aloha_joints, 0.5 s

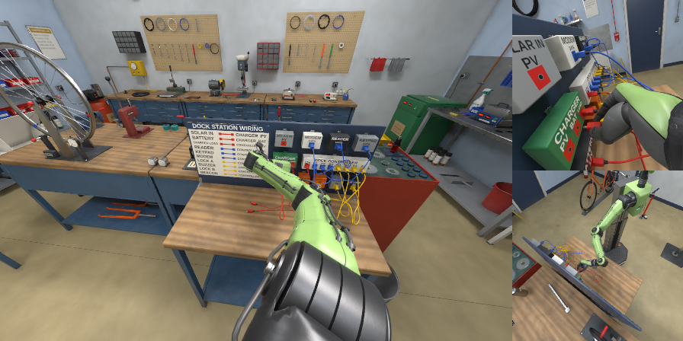R joints 13 62 71 -107 155, 325 -753 216, 13 -74 -66, -98 -21 5, 2, tips 15 35 124, 16 59 125, 7 45 62, -11 43 55. Torso joints 810. Base. Head -60 36. Camera 94 -76 702, 41 -70 -58, -86 -50 0
[0.228, 1.087, 1.237, -1.861, 2.708, 0.02, 0.015, 0.035, 0.124, 0.016, 0.059, 0.125, 0.007, 0.045, 0.062, -0.011, 0.043, 0.055, 0.810, 0.000, 0.000, 0.000, -1.044, 0.620]

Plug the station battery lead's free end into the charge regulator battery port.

[0.266, 1.082, 1.200, -1.852, 2.665, 0.00, 0.017, 0.047, 0.120, 0.018, 0.047, 0.121, 0.007, 0.045, 0.063, -0.011, 0.043, 0.055, 0.810, 0.000, 0.000, 0.000, -1.043, 0.620]
